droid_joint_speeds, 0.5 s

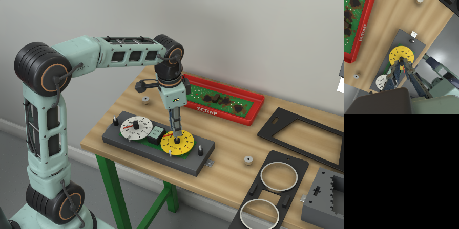R joints 1 8 -11 112 2 61 26, 425 -73 80, 0 0 -100, -62 -79 0, 15. Torso joints 256. Base. Camera -358 -755 1163, 53 47 -70, 59 -80 -9

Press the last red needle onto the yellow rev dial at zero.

[0.00, 0.02, 0.00, 0.04, 0.01, -0.06, 0.00, 0.95, 0.000, 0.000, 0.000, 0.000]
